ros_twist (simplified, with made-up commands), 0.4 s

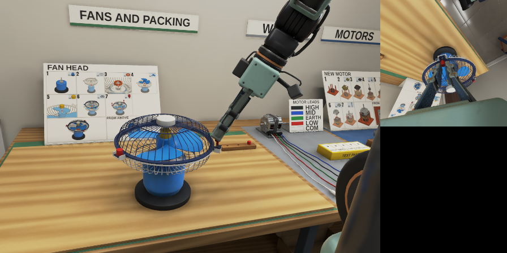R 421 105 213, 14 42 -90, -95 32 0, 12. Base. Camera -163 246 447, 93 -11 -36, -9 -99 7

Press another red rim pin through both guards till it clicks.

twist: {linear: {x: 0.000, y: 0.000, z: -0.029}, angular: {x: 0.00, y: 0.00, z: 0.00}}
gripper: {position: 0.000}
cmd_vel: {linear: {x: 0.000, y: 0.000}, angular: {z: 0.000}}
